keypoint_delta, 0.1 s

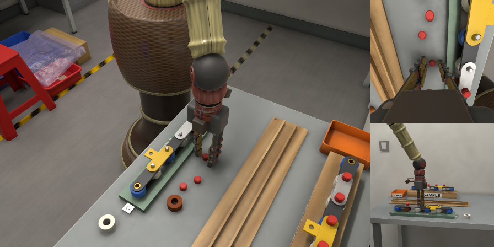R 47 679 546, 0 100 0, -84 0 55, 33. Base. Camera 1481, -1 72 70, 100 1 0

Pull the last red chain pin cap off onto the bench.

R499497500 B500500500
